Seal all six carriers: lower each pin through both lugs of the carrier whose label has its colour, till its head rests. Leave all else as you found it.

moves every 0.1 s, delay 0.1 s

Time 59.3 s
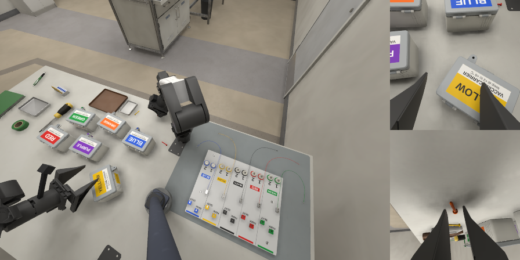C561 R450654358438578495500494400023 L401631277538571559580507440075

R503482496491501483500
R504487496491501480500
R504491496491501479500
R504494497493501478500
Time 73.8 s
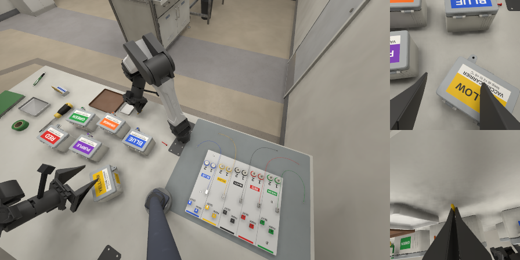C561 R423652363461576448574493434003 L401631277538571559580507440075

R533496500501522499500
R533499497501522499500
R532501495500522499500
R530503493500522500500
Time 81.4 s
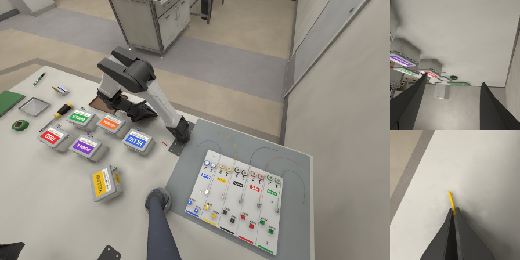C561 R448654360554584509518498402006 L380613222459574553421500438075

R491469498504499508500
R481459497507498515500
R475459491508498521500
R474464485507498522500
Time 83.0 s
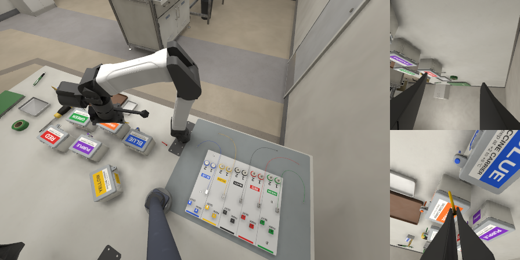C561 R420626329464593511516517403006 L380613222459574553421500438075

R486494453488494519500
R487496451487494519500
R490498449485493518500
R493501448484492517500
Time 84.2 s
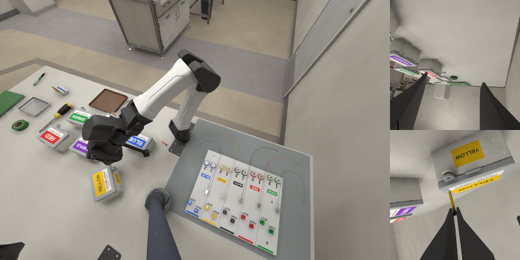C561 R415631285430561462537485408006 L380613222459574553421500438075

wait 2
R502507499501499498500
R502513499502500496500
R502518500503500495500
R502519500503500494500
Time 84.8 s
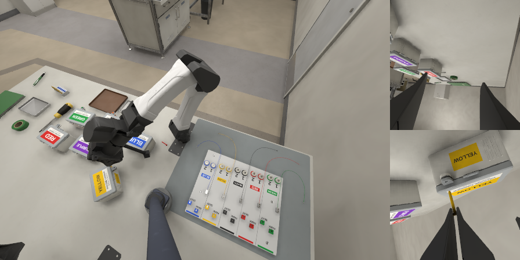C561 R416632285431561462537485408006 L380613222459574553421500438075

R502513500
R501508500
hold
hold
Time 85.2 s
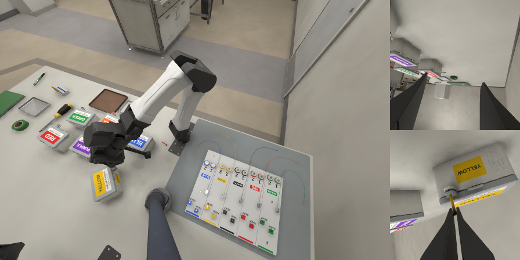C561 R416637285434565464536486408006 L380613222459574553421500438075

R501507499501500498509
R500512500502500496500
R500514501502500496509
R500512500501500497500
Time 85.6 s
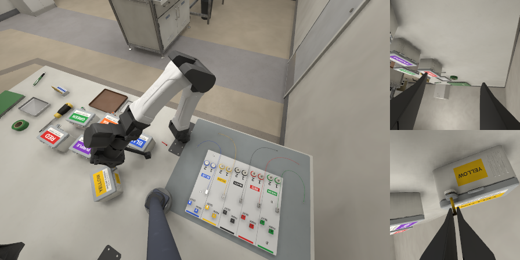C561 R416638285435567464536486408007 L380613222459574553421500438075

R500507500501500498509
hold
R500503500
hold
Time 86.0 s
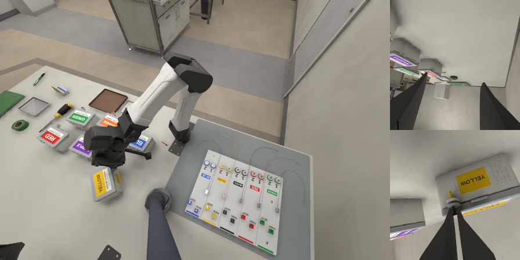C561 R416641285437569465536486408007 L380613222459574553421500438075

R500503501500500499510
R500503501500500499505
hold
hold
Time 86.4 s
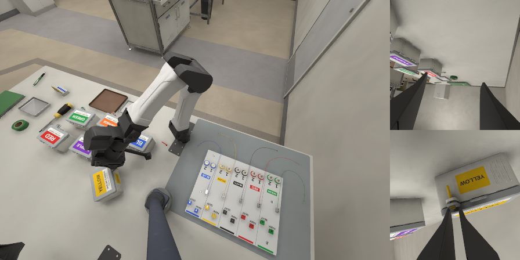C561 R415641285436569465536486408012 L380613222459574553421500438075

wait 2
R501493501500500500500
R502484502499501500500
R505479510497505495500
R509479519494508489510
R514484527493511485500
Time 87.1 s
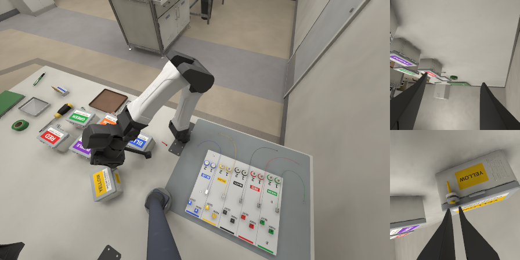C561 R416638286437570465534485407012 L380613222459574553421500438075

R518487531493513482500
R522490531494514482500
R523491531494515482500
R525493530494515482500
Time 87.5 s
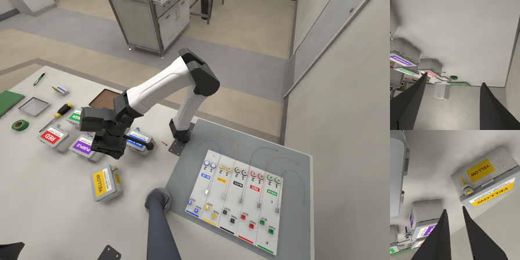C561 R422634296447579469517473405022 L380613222459574553421500438075

R525494529494515482500
R526495527494515482500
R527495526494516483500
R527494523494516483500
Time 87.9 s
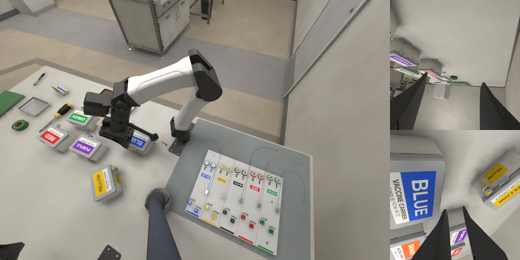C561 R430632306460587472493467406022 L380613222459574553421500438075

R527495521494516483500
R527496519494515483500
R526498518494516483500
R525499517493516483500
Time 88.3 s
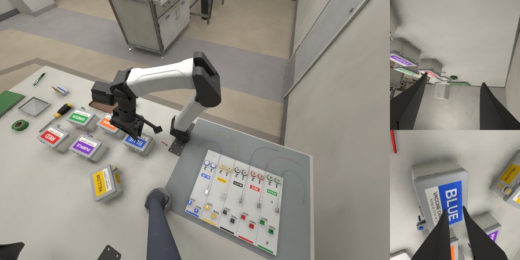C561 R440631314474593473469465411022 L380613222459574553421500438075

R524500515493515483500
R522501514493515484500
R521503514493515484500
R520507513493515484500
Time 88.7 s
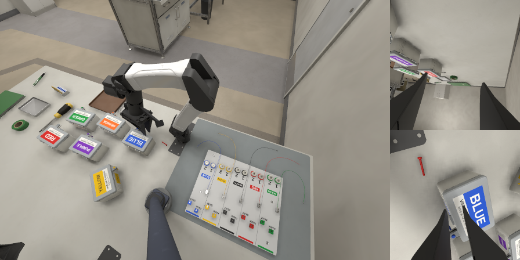C561 R448632320488595470446468422022 L380613222459574553421500438075

R519511512492515483500
R519515510491515483500
R518518509491515483500
R518521505491515484500
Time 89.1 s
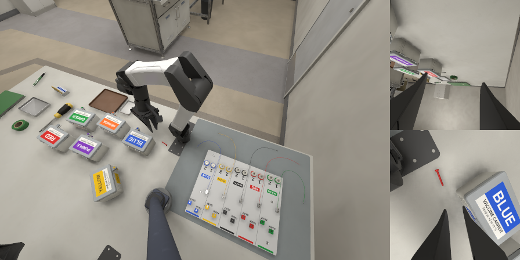C561 R454635324500593463428475436022 L380613222459574553421500438075

R517524500491515484500
R515525492491515484500
R512524485490515485500
R508519480491514487500
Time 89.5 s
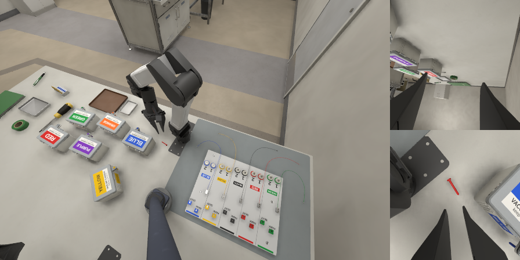C561 R460642325510588453413484453022 L380613222459574553421500438075

R505513478493513490500
R502507482495510493500
R501504486496506495500
hold
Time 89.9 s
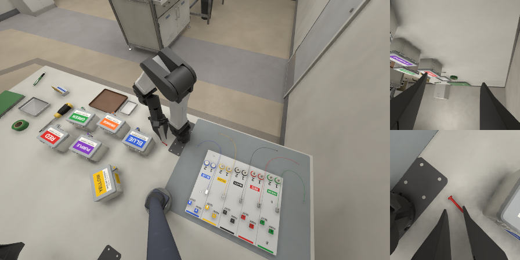C561 R462647318513582444406492467022 L380613222459574553421500438075

hold
hold
R500508496
R500514495
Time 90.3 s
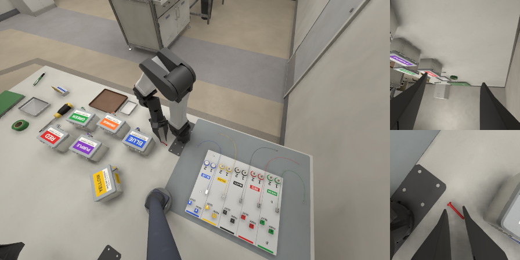C561 R462648317513581442405494469022 L380613222459574553421500438075

R500517494499501499500
R500515495
R500511496
R500507497
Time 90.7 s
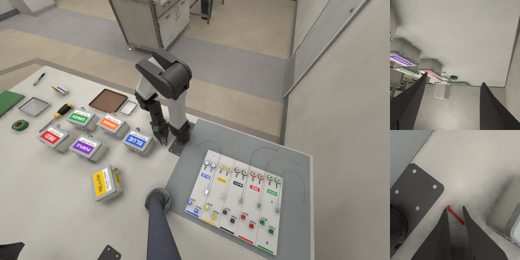C561 R462653315513580442405494470022 L380613222459574553421500438075

R500506498
R500506498499500500478
hold
hold
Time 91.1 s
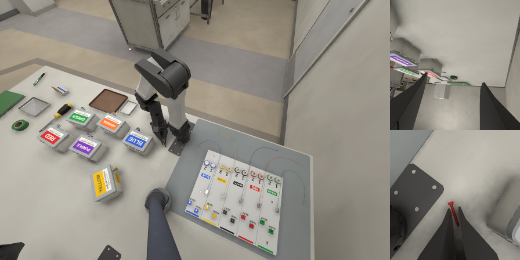C561 R462653315514579441405495470003 L380613222459574553421500438075

hold
R500505499
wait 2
R500498502
R499492506501501501500
R496491511501507500500
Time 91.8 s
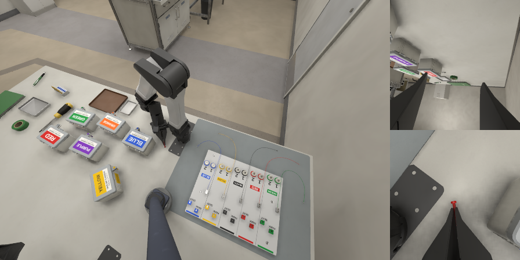C561 R462653315514579440405495470003 L380613222459574553421500438075

R491494518502514500500
R489498522501519499500
R489500522501521499500
R490500522500522498500
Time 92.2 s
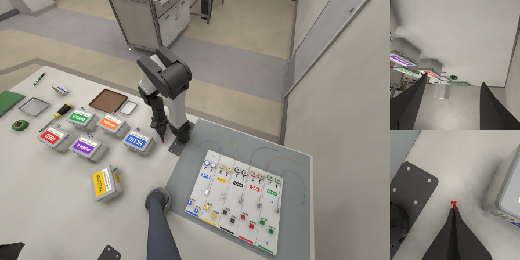C561 R459651320505580440401496486003 L380613222459574553421500438075

R491500522500522498500
R491499523500523498500
R491499523500523498500
R491499523500523498500
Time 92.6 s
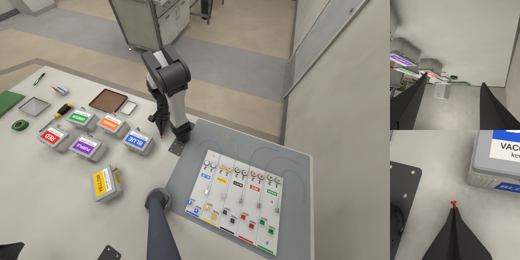C561 R456651328491580441401498512003 L380613222459574553421500438075

R491500524500522498500
R491500525500522498500
R492500525500523499500
R493499525500523499500
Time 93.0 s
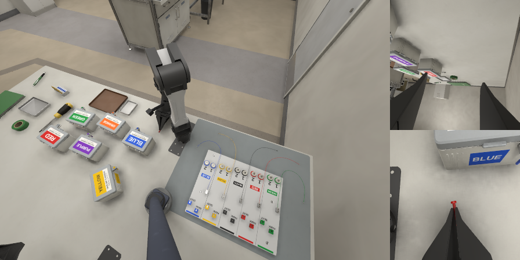C561 R453651335478580445407501538003 L380613222459574553421500438075

R493499526500523499500
R493499527500523499500
R494500527500523498500
R495500527500523498500
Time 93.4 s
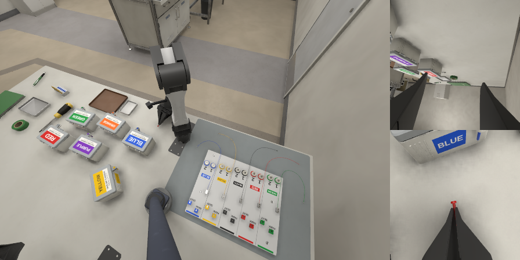C561 R451650344465581453421502561003 L380613222459574553421500438075

R496500528500522499500
R496500528500522499500
R496500529500523499500
R496500529500523499500
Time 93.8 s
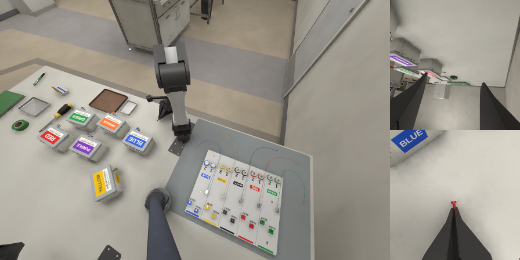C561 R450651352456582462439504579003 L380613222459574553421500438075

R496501530500523499500
R496502529500523499500
R497504526500522499500
R498508518500515499500
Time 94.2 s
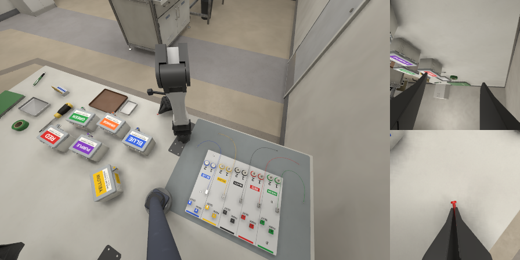C561 R449652362449583475463505593003 L380613222459574553421500438075

R499512509
R499510503
hold
hold
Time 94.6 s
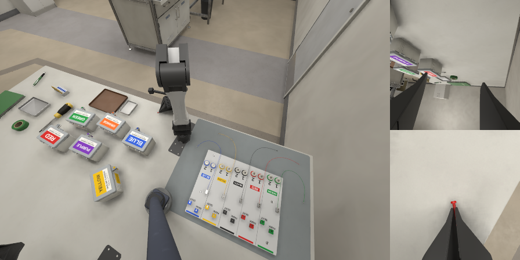C561 R448655366448583480471505596003 L380613222459574553421500438075

hold
R500502499499501500520
hold
hold
hold
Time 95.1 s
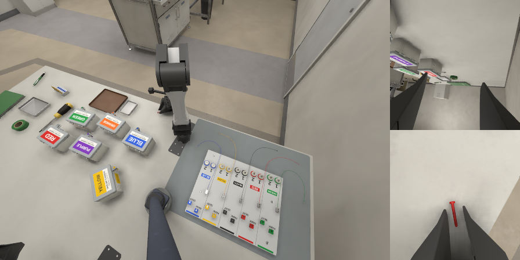C561 R448655366447583481472505596023 L380613222459574553421500438075

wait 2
R501493497499501500500
R500484497
R499481496499499493500
R498484498500498485500
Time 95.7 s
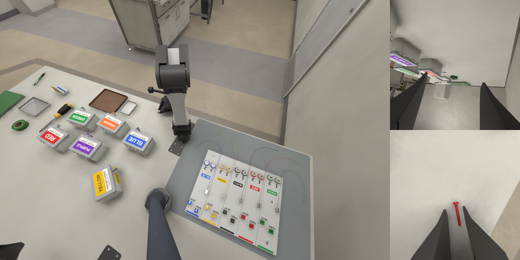C561 R448652365448583480472506596023 L380613222459574553421500438075

R497489497501497479500
R497491496501497477500
R499492497503497477500
R500492498505498477500
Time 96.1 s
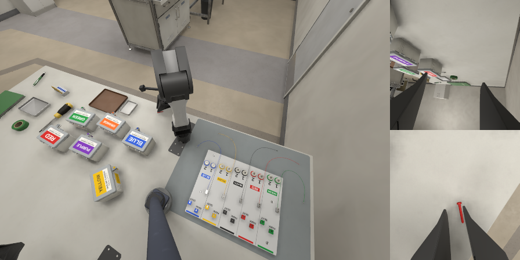C561 R447648363469593478471513595023 L380613222459574553421500438075

R500493499508498477500
R500494500510499478500
R500496502512499479500
R500499503513500481500
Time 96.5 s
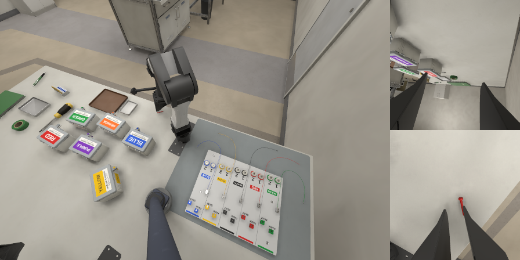C561 R448646363496599486472512595023 L380613222459574553421500438075

R499502504513500484500
R499504504511496488500
R499502503505478494500
R499501502498458497500
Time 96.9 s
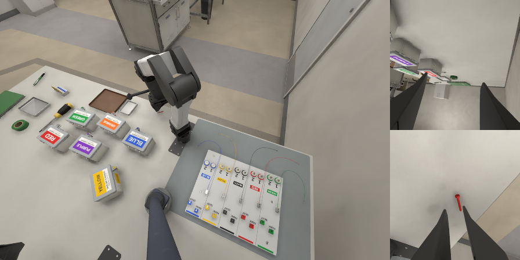C561 R448647364514599500470504595023 L380613222459574553421500438075

R498500501493443499500
R498500500491436499500
R499500501490434499500
R500500502490434499500
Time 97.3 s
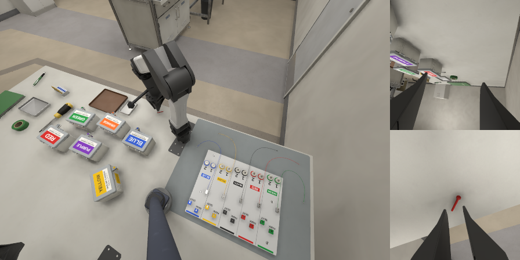C561 R447647364515599501419511558023 L380613222459574553421500438075

R500501502490434499500
R499500502490434499500
R498500501490434499500
R498500502491435500500
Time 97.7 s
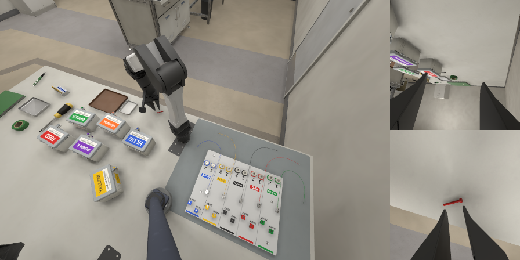C561 R448647364516599501403516482023 L380613222459574553421500438075

R498500501490435500500
R498500501490434500500
R497500501490434500500
R498501501490434499500
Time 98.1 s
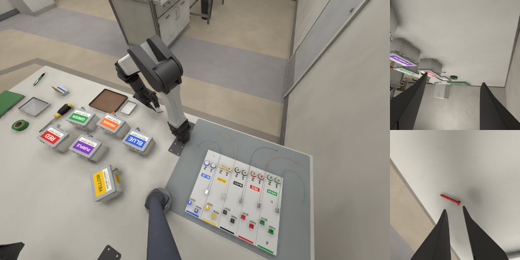C561 R448647364515599501444510418023 L380613222459574553421500438075

R499501501490435499500
R500501499490438498500
R501501499493457492500
R503501499498478485500
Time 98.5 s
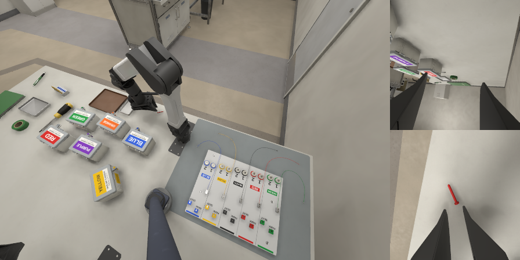C561 R448648364517599502515499401023 L380613222459574553421500438075

R505502499502493479500
R504501500505497477500
R502500502507498477500
R500499502508498479500
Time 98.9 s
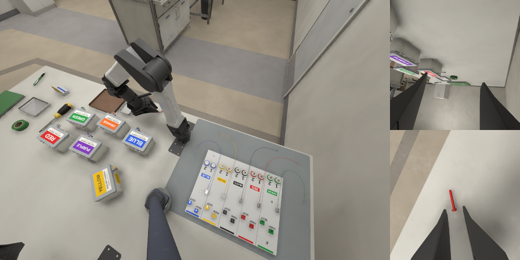C561 R449648364539592506526496404023 L380613222459574553421500438075

R499499502507498483500
R498500501506498488500
hold
R499500501
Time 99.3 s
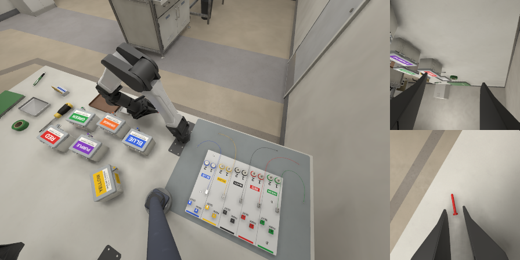C561 R449648365555582514528498404023 L380613222459574553421500438075

hold
hold
R499508500
R499515500500500499500
R499518500
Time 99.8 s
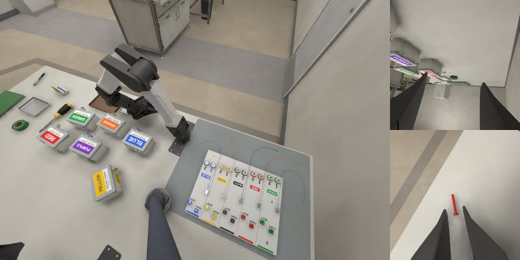C561 R449648365556582515528499404023 L380613222459574553421500438075

R501516499500500498500
R501512499
R501509500
hold
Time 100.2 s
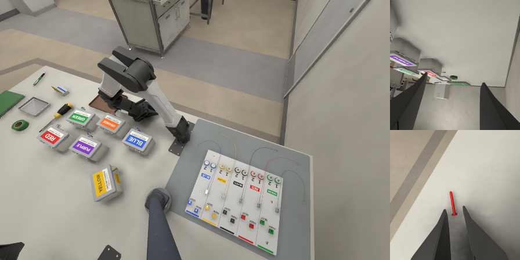C561 R449653365557581515528498404023 L380613222459574553421500438075

R500504500501500500477
hold
hold
R500505501500500500500
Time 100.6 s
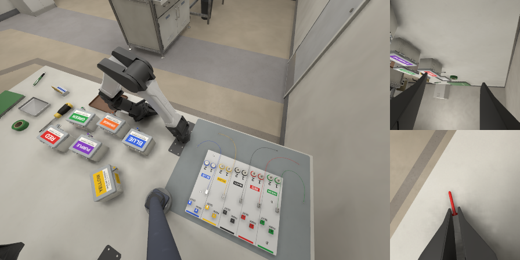C561 R449654365557581515528498404007 L380613222459574553421500438075

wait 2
R499495500
R498484501501499502500
R490471504504500507500
R478461507507500515500
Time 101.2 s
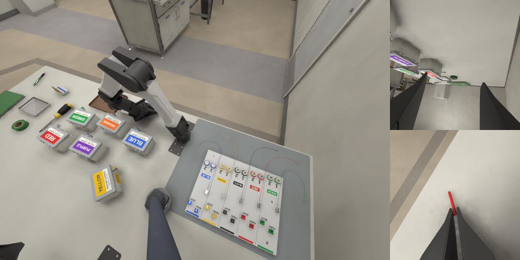C561 R449651364557581515528498404006 L380613222459574553421500438075

R469460507508501520500
R466462505508502521500
R465467502507503521500
R463471500506504521500
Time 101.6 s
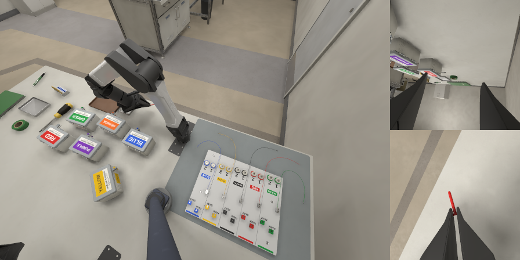C561 R439639367538590522525513404006 L380613222459574553421500438075

R461473498505505522500
R459475497504505522500
R456477497503505522500
R453479496502505522500
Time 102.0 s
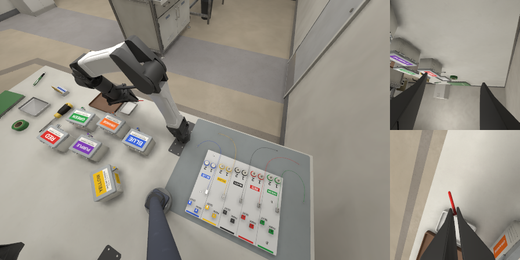C561 R426631366516595526515523404006 L380613222459574553421500438075

R451480495501505523500
R450481493501505523500
R448483491499504523500
R445484489498504522500
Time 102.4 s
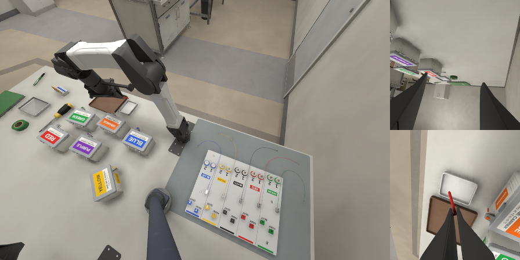C561 R410624365492596527503527404006 L380613222459574553421500438075

R441486488497504522500
R439487487496504522500
R437488485495503523500
R436489484494502522500
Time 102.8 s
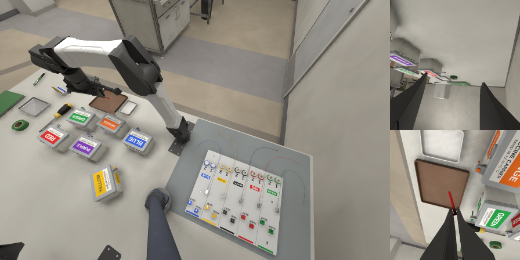C561 R390619361469592524492523403006 L380613222459574553421500438075

R434491481493502522500
R434495479492501521500
R435498477491501520500
R435502476491500519500
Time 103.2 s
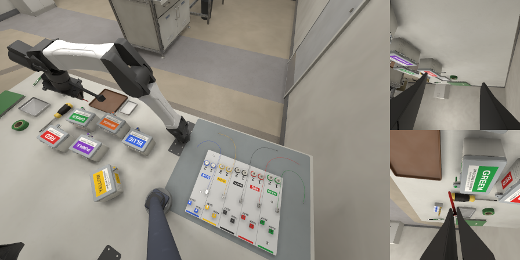C561 R369617354447583518485512402006 L380613222459574553421500438075

R437507474490499518500
R439512473490499517500
R441519472490498515500
R445525472490498513500
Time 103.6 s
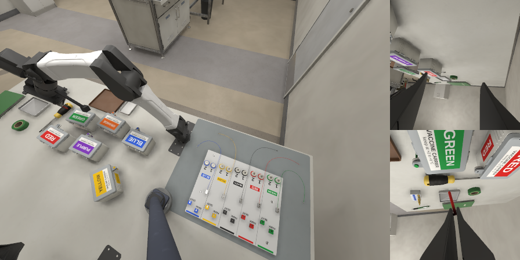C561 R348619346431572509485497401006 L380613222459574553421500438075

R454528475491498510500
R465527479493498508500
R476520485495498505500
R484513490497498504500
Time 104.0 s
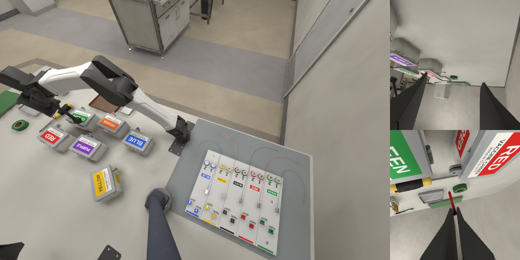C561 R333628338423564501488486402006 L380613222459574553421500438075

R492508494
hold
R498505498499500500500
hold
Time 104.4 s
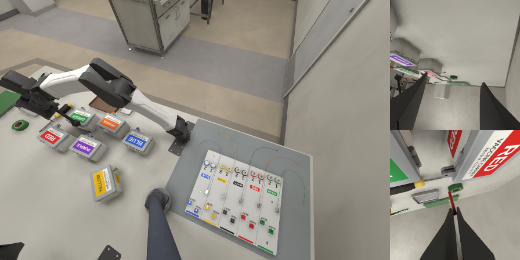C561 R331629337421561499489485402006 L380613222459574553421500438075

hold
R500510497499499498500
R499515496498499497500
R499517495
